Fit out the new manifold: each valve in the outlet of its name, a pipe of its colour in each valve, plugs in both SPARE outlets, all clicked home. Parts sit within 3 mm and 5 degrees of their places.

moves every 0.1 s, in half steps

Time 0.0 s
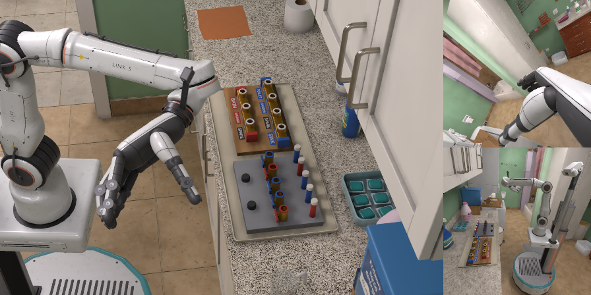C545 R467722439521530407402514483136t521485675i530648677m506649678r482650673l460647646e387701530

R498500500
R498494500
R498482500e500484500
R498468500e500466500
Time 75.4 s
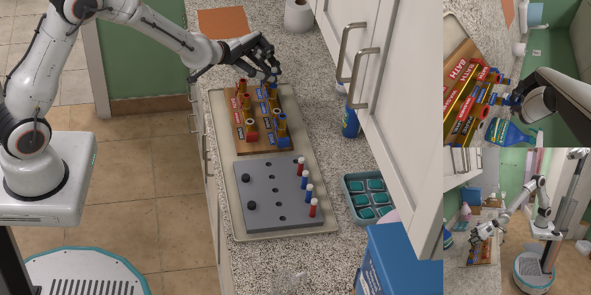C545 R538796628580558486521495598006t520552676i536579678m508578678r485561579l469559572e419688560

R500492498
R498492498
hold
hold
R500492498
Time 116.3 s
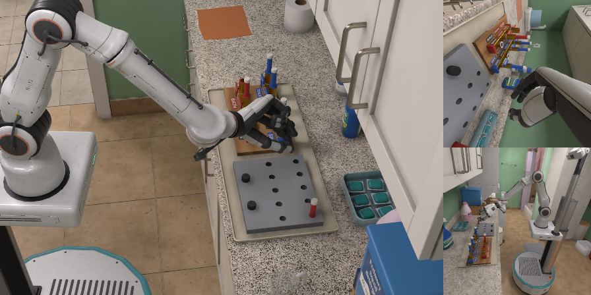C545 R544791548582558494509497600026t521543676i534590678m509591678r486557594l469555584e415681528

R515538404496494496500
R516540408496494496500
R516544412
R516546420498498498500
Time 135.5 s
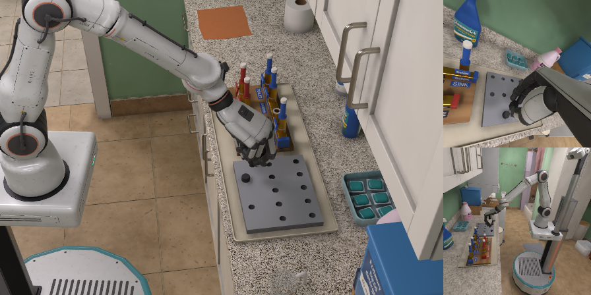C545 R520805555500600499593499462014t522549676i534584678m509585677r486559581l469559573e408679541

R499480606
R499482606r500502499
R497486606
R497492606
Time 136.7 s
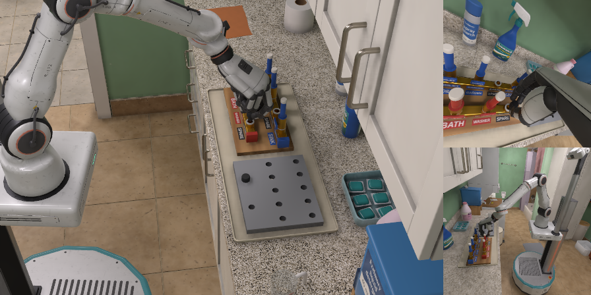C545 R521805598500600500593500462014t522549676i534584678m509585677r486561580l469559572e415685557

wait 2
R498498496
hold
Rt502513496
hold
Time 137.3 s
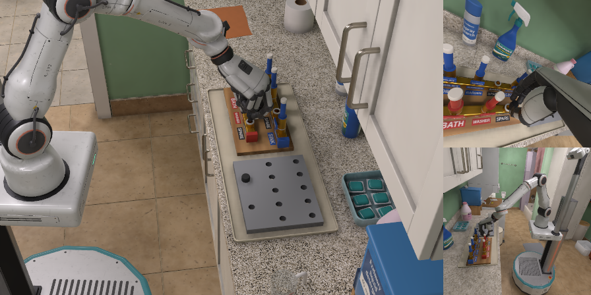C545 R521805598500600500593500462014t522549676i534584678m509585677r486561580l469559572e415685557

hold
hold
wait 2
R498504500
R498510502
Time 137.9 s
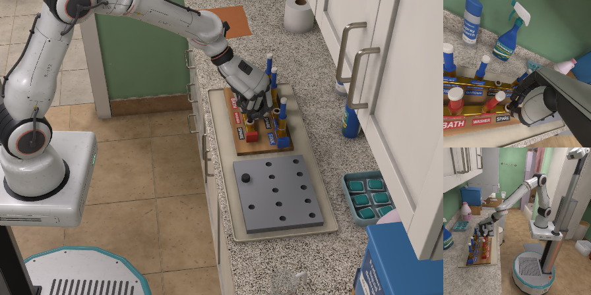C545 R521806598500600500593500462014t522549676i534584678m509585677r486561580l469559572e416685557

R498512502
R498508500
R496506498
R496508498
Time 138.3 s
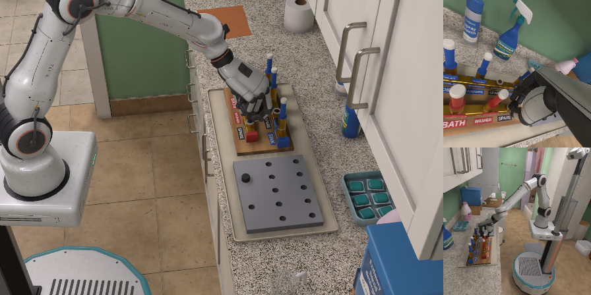C545 R521808598500600500593500462014t522549676i534584678m509585677r486561580l469559572e417686558

hold
hold
hold
R500506498t502517495i498491497m499492497
R500516498498500502500t503529489i497485494m499486494r500500501l501500501
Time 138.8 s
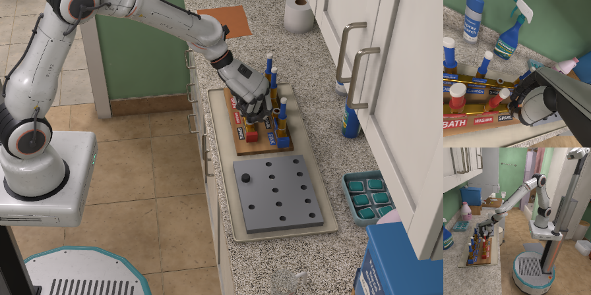C545 R521809598500600500593500462014t522549676i534584678m509585677r486561580l469559572e417687559

R498524498t505538484i496481492m499482491
R496528500i496481492r499500500
R496532500t505539483i496481493m499482492
R494542500t504539483r500501499l500500499
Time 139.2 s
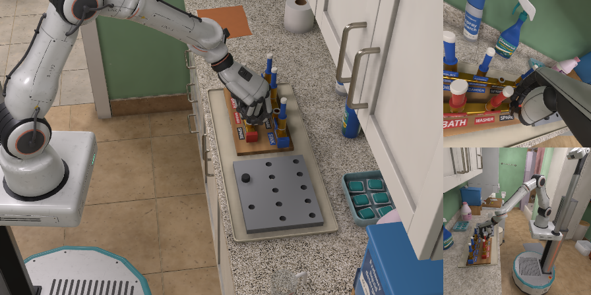C545 R521812599500600499593500462012t522549676i533582677m509584676r485561581l469559573e419688560

R494544498
R496542498
R496528498500500504500
R498514496
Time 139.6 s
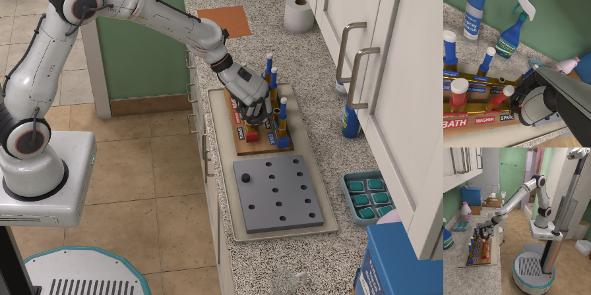C545 R521812599500600500593500462012t521550676i533582677m509584677r486561580l469559572e419688560

R498502496
R498494496
R498494496
R498494496
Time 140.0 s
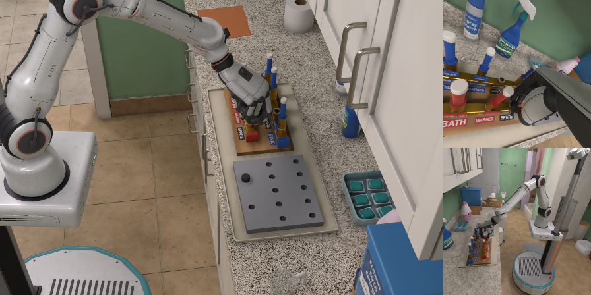C545 R521812599499600499593501462013t522549676i533583678m509584677r486561580l469559572e418688560

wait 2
R498496496t502521493i498490496m499491496
R498498496t499500500i500499500m500499500
Rt500499500i500501500m500501500
Rt500499500i500502500m500502500
R498500498t500499500i500502500m500502500
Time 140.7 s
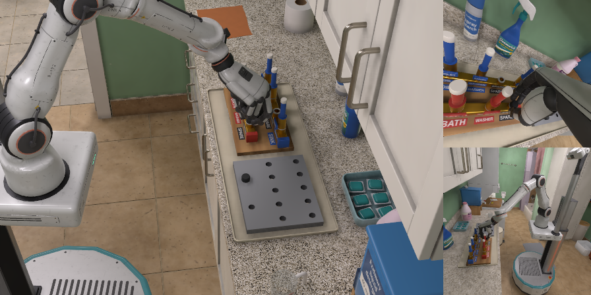C545 R521811598499600500593501462017t522546676i534585678m509586677r486561580l469559572e418688559

Rt500498500i500502500m500503500
Rt499494500i500506500m500506500r500497504l501498504
Rm500504500r500498504l500498505
Rt500497500r500497509l501498508
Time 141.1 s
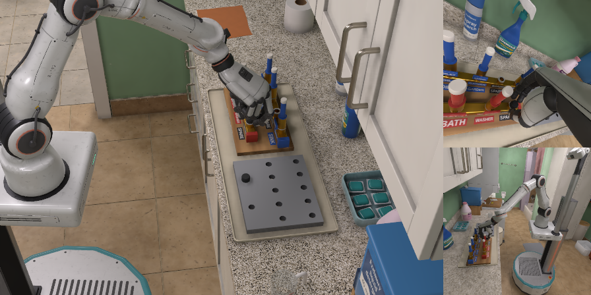C545 R521812598499600499593501462028t521541676i534591678m509591677r486559583l469557576e419688559

R498488498m500501500r500499506l501499506
R498472498r500500505l500500504
R496458488502494500500r500500503l500500502
R492454470502482504500r500500503l500500502
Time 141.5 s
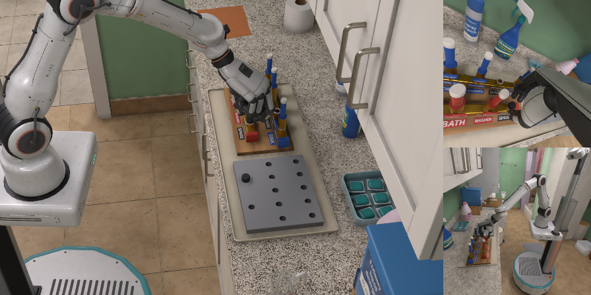C545 R521807598499600500593501464030t522541676i534592678m509592677r486558591l469556582e416686557

R486460456504472506500l501500502
R484474454504466508500r500499502l501500502
R486488456504464508500l501499501
R490498460506466508500
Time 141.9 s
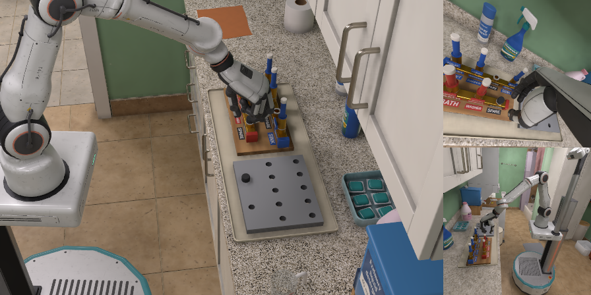C545 R518801589493600501599507487030t522541676i534592678m509592677r486557593l470556584e410681548

R494504458504468508500
R500508454504468504500
R504510452502468502500
R506510450500470500500
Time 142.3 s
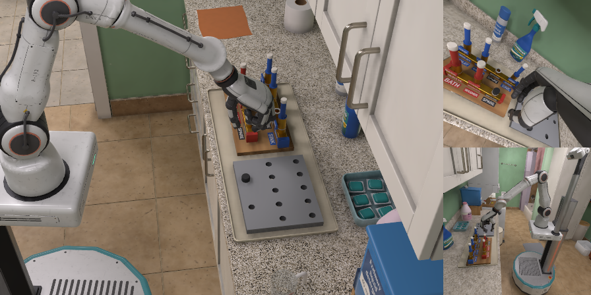C545 R518803580489599501599510512030t522541676i534592678m509592677r486557594l470555584e410680543

R508512450500470500500
R508512448498472500500
R506512448498472500500
R502512450498470498500
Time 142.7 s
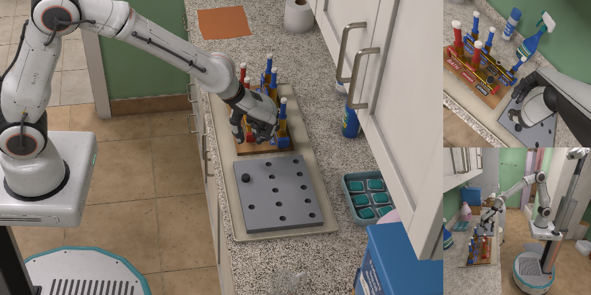C545 R520806569489599497594511533030t522541676i534592678m509592677r486557594l470555584e413681539

R498512450500468498500
R494512450502468498500
R492512452504466496500
R492512454504466496500
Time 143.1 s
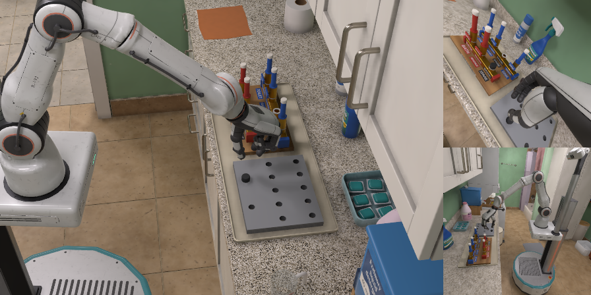C545 R519809558492600495583509555030t522541676i534592678m509592677r486557594l470555584e416682534

R492514454506466494500
R492518454508468490500
R492520462508478490500
R494520474504486494500
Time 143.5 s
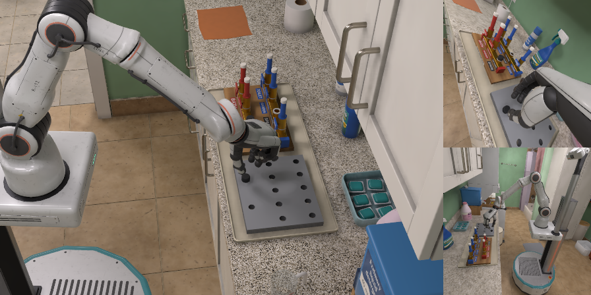C545 R518813549499600499570501572030t522541676i534592678m509592677r486557594l470555584e420684529

R494514488502492498500
R496508498
hold
R498500500
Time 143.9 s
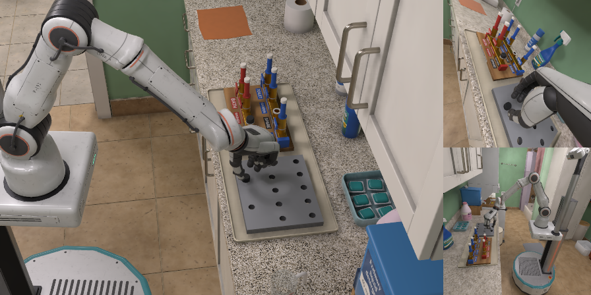C545 R518815548500600500567500574030t522541676i534592678m509592677r486557594l470555584e421685528

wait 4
R496498500
R496498502
hold
hold
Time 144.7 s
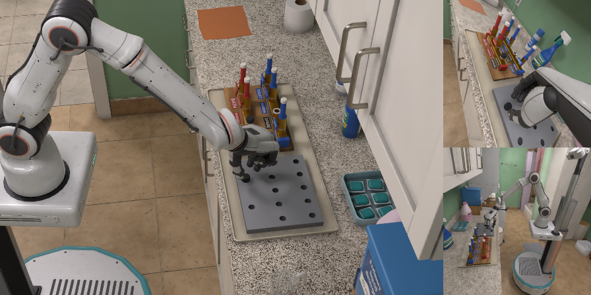C545 R518815548500600500567500574030t522541676i534592678m509592677r486557594l470555584e421684528

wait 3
R496508500
R494520500t500502500i500498500m500498500
R494528502500502500500t500503500i500499500m500499500
R492526504t500507498i500497499m500498499r500501497l500501498
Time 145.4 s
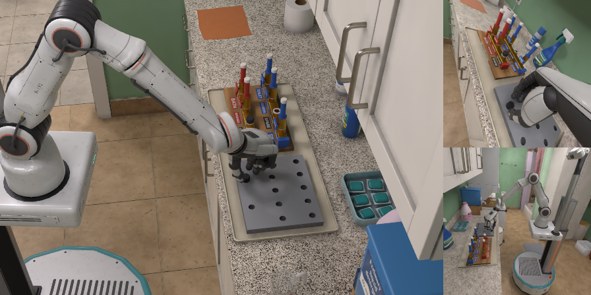C545 R517819549500600500567500574027t522542676i534590678m509591677r486557594l470555584e423686528

R492518504t500503500i500496500m500497500r499500500l500500501
R496510502t500502501m500497501r500500501l500500501
Ri500497500m500497501
R498500500t500503500i500495500m500496500
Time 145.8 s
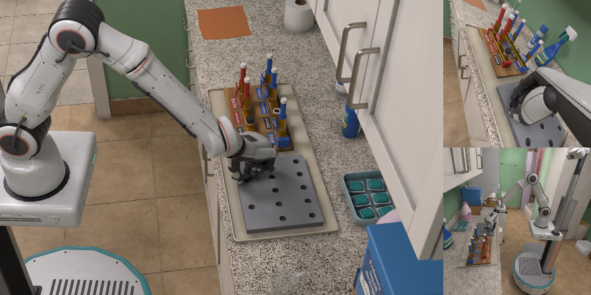C545 R517822549500600500568500574020t522546677i534586678m509588678r486557594l470555585e425686528

Rt500505500m500495500
Rt500501500i500501500m500495500
Rt500504499i499498499m500499499
Rt501510497i499495498m500497498r500500497l501500497
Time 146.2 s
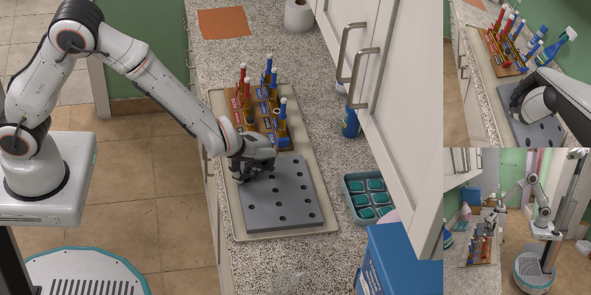C545 R517822549500600500568500574017t522546677i534585678m509584678r486557594l470555585e425686528

Rt501512496r500500496l501501496
Ri499495499m500496498r500500496
Ri499494499m500495498r500500496l501501496
Rr500500496
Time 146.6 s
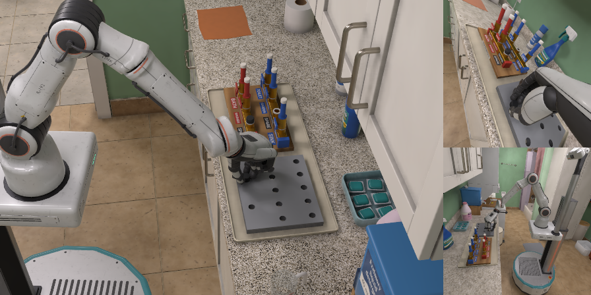C545 R517822549500600500568500574015t522548676i534585678m509585678r486557589l470557580e425686528

Ri499494498r500500496l501501497
R498496498r499501496l500501497
R498482498
R498462500r500501496l500501497
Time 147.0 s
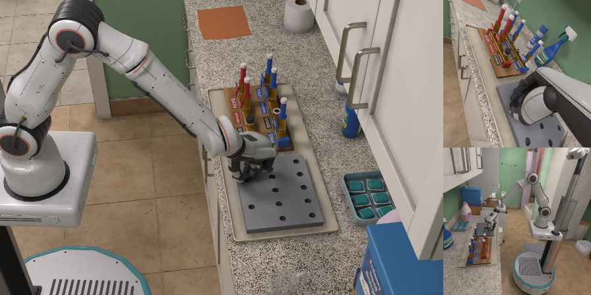C545 R517821549500600500568500574015t522548676i534584678m509585678r486558584l470558576e424686528

R500434508
R504414516r500501497l500501497
R512406532t500511497r499502498
R518414546t500513497i499493498m499494498
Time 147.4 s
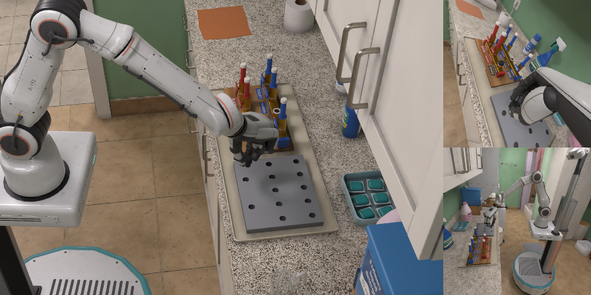C545 R518805553500600500568500574015t522548676i534584678m509585678r486559580l469559573e415681530

R526422562t501514496m499493497r499502499
R530430570t501515496i499492498
R532440578
R534448582t501513497i498493498m500494498
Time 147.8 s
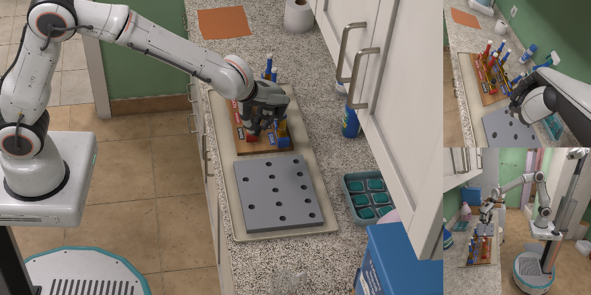C545 R525790568500600500568500574014t521549676i534584678m509584678r485560579l469559572e413680535

R534460586t501510497i498495498m500495498
R536470588
R538482590t501512496i499494497m500494497
R538496592t501514496i499493498
